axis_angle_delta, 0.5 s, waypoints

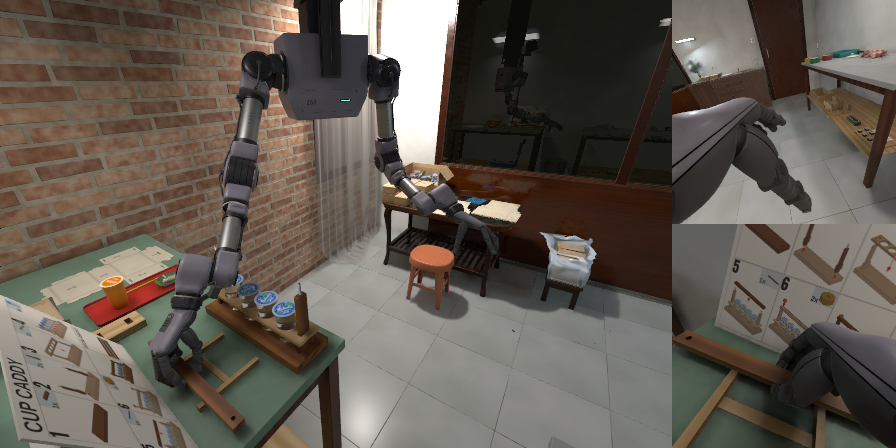R 584 -518 831, 32 20 -93, 54 -84 0, 20, tips 15 28 124, 22 64 125, 5 63 125, -12 42 56, -28 40 51. L 458 353 875, 44 -22 -87, -75 -62 -23, 96, tips 15 12 123, 26 -105 124, 5 -106 125, -16 -106 122, -40 -102 103. Base. Camera 1137 -369 1380, -86 31 -40, 35 94 -3

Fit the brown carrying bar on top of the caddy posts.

right position: -2.3 2.9 8.4; gripper: 0.5; thumb: 0.3 2.5 -0.9; index: -0.1 -1.3 -0.4; middle: 0.0 -1.3 -0.6; ring: 0.0 0.1 -0.1; little: 0.0 0.0 0.0
left position: -0.1 0.0 0.0
base: 0.0 0.0 0.0
